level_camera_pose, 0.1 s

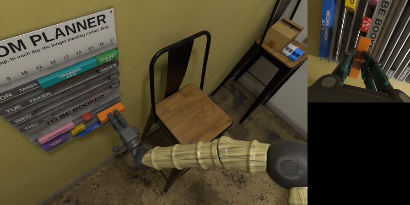R -97 750 396, -61 1 79, -1 -100 1, 25. Base. Camera 1633, 9 84 54, 99 -11 0
R476688349439501579499400501025 B500500500

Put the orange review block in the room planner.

R475680345439501579500400500000
